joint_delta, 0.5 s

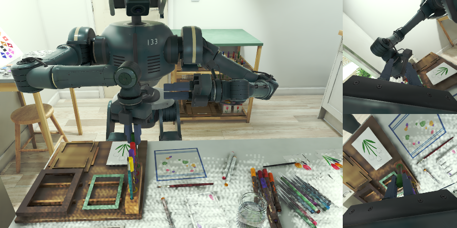R joints 91 14 -85 95 -88 95 -77, 424 5 157, 0 0 -100, 39 92 0, 15. L joints 35 60 -31 118 147 -51 58, 385 110 297, 0 -100 -1, -56 1 -83, 34. Torso joints 308. Base. Camera 1084 92 601, -88 4 -48, 4 100 0

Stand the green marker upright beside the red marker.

R490500492503489490530519 B500500500
